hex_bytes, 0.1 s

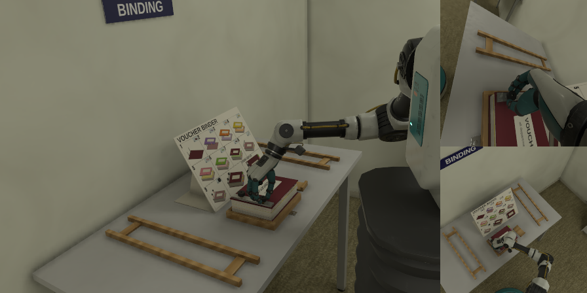R 85 601 1076, 1 100 0, -90 1 -43, 17, tips 15 32 123, 23 64 125, 6 63 125, -10 40 60, -21 40 54. Base. Camera 696, -3 36 93, 100 9 0

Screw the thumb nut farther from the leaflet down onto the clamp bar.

8088028058037FF9DAFA0800800800800800800800800800800800800800800800800800800
